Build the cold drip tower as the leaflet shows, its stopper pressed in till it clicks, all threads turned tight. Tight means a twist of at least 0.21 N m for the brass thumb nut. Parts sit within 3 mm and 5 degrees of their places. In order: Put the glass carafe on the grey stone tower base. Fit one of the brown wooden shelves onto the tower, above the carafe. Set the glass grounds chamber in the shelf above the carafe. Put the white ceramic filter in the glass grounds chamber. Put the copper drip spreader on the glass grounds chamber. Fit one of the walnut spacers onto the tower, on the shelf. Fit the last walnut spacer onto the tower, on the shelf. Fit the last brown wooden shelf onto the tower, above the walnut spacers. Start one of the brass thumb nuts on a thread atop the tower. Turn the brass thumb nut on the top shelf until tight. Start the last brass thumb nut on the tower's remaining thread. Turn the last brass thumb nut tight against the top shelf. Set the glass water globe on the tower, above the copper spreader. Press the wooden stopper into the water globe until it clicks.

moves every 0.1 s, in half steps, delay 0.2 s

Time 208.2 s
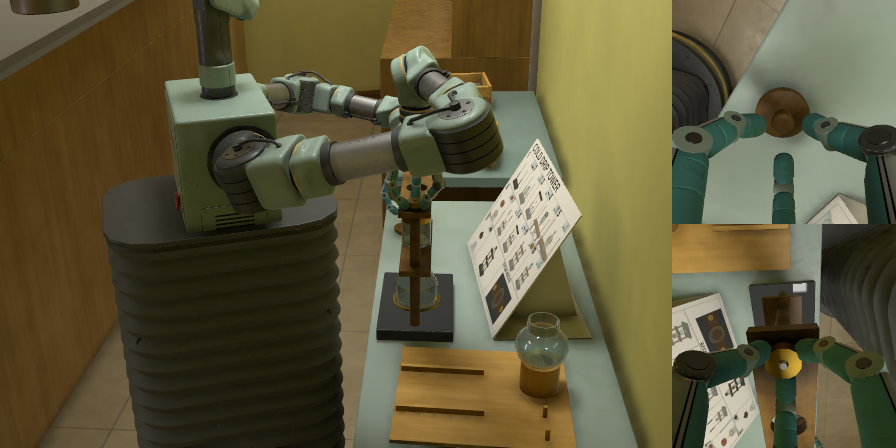C525 R532658619499600500425500566023t500480646i518509647m484511646e542604550 L538716738500600500553500585034t500525646i521487646m478487647e475649768

Rt500496500i503502500m496501500
Rt500488500i511507500m488505500
Rt500482500i516510499m481508499
Rt500485500i514509500m485507500
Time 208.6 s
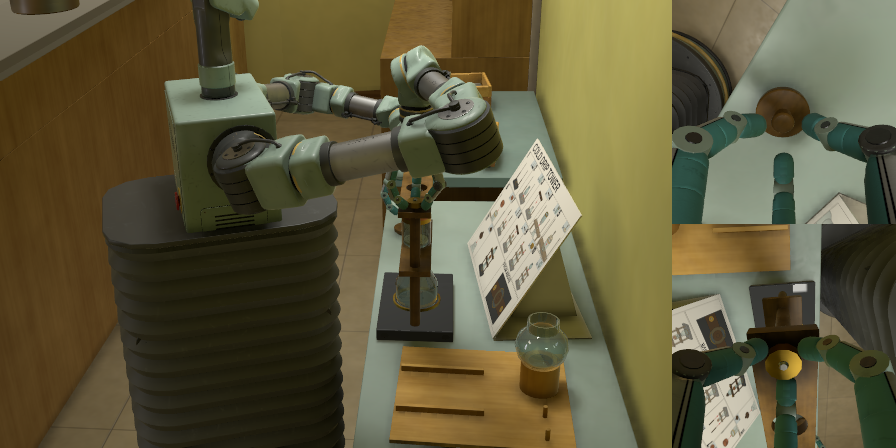C525 R532658619499600500425500567031t500476646i521511647m481513647e542604550 L538716738500600500553500585034t500525646i521487646m478487647e475649768

Rm491504500
hold
Ri501501500
R498496498
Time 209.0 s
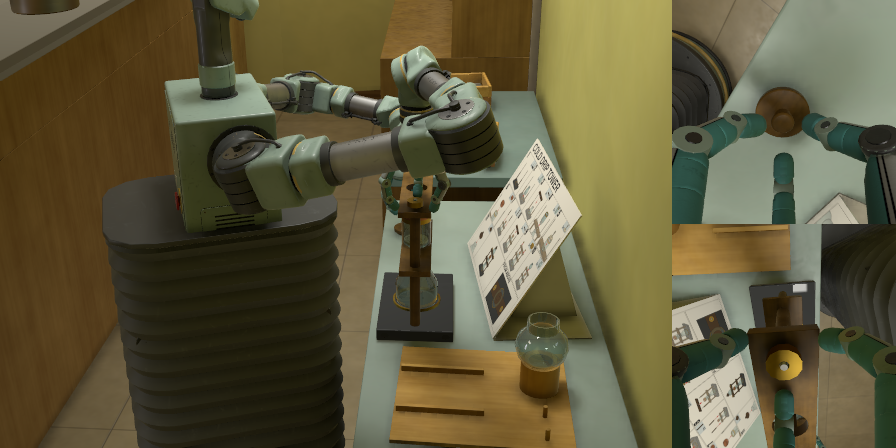C525 R532658619499600500425499567065t500459646i535520647m465520646e542604550 L538716738500600500553500585034t500525646i521487646m478487647e475649768

R498482498
R498466498
R502452496
R506450488
R524464470
